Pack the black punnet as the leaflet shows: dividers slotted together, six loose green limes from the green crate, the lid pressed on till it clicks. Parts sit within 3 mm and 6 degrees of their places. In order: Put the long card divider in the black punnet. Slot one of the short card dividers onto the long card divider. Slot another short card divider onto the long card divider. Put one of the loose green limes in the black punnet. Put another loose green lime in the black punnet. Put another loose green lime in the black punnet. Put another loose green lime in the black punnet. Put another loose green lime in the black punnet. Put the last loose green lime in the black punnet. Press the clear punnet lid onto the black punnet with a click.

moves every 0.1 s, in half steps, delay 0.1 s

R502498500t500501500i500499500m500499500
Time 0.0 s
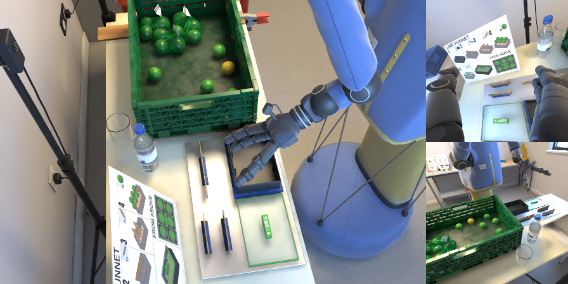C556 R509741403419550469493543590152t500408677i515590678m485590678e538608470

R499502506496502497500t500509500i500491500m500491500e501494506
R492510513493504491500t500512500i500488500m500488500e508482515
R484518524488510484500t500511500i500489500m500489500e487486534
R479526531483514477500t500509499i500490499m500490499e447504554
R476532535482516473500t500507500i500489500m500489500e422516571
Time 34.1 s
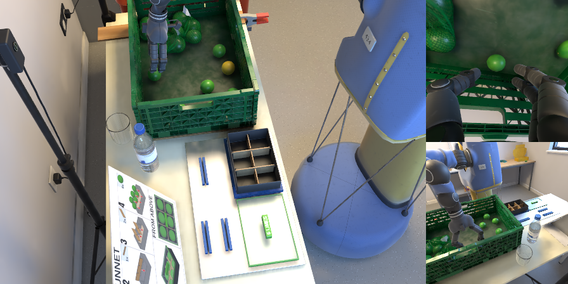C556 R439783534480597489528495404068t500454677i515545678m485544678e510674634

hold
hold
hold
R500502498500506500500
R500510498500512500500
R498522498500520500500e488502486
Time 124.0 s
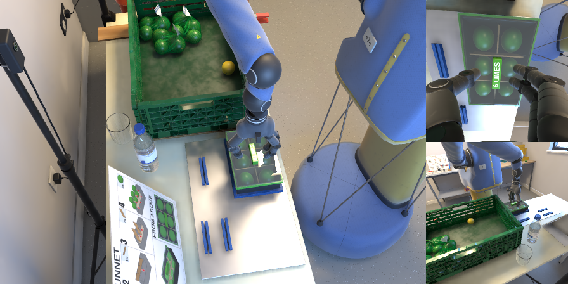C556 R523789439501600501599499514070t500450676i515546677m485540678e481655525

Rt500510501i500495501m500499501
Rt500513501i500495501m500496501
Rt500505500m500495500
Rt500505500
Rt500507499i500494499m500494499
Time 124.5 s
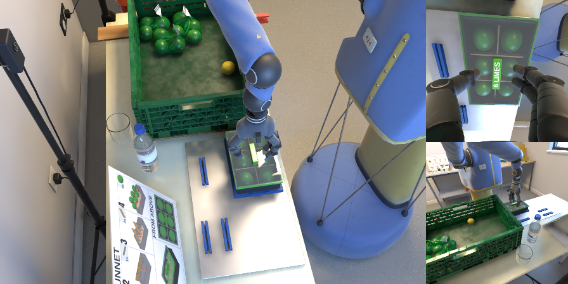C556 R523789439501600501599499514065t500454677i515542678m485543678e481655525

Rt500518497i500487498m500488498
R502496500t500524495i500482496m500483497
R504484501t500497501i500504501m500503501
R502470498e506480511
R502452498497500504500t500485503e511466520
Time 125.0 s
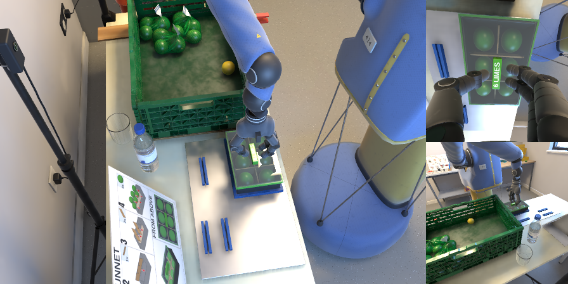C556 R523788439501600501599499514033t500473673i515528676m485529676e481654526

R504436499493500507500e513458532
R506422501486500512500i500502500e517450549
R506420503479500517500e522450556
R504424503477500521500e521454558
R504430501479500519500e520460552
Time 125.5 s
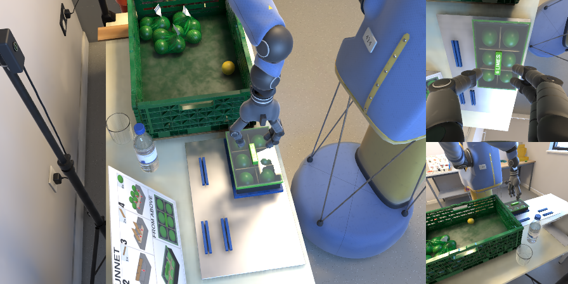C556 R523769439491599489599511513060t500458676i515540678m485540678e487639537

R504446499483500516500e516468537
R502464498488500510500
R502482498
R502494500
hold
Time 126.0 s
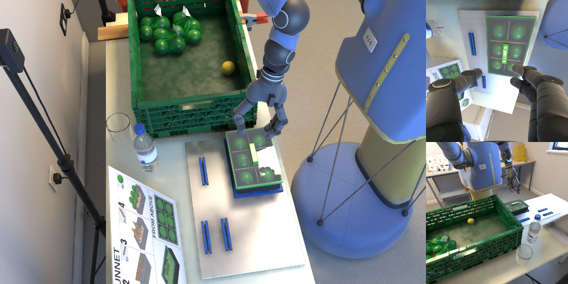C556 R523759439481596478597522511060t500458676i515541678m485540678e490633543

hold
hold
hold
hold
hold
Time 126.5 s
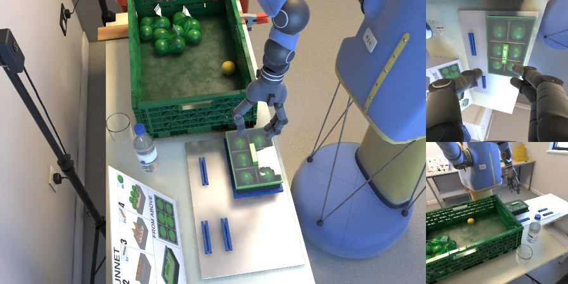C556 R523759439481596478597522511060t500458676i515541678m485540678e490633543

hold
hold
hold
hold
hold
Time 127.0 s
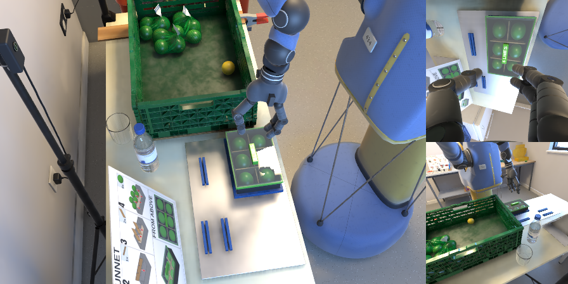C556 R523759439481596478597522511060t500458676i515541678m485540678e490633543

done
